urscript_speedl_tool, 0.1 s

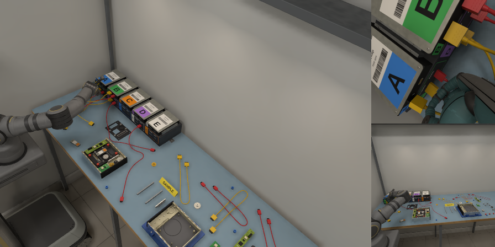R -420 1118 1349, -39 12 91, 30 95 0, 0, tips 15 34 92, 16 44 92, 6 38 53. Base. Camera 1203, 7 72 70, 99 -10 0

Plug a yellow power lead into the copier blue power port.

speedl(in_tool([0.005, 0.002, 0.008, -0.17, 0.10, 0.38]), a=5)
rq_move(255)
set_thumb([0.000, 0.000, 0.000])
set_index([0.000, 0.000, 0.000])
set_middle([0.000, 0.000, 0.000])
set_base([0.000, 0.000, 0.00])
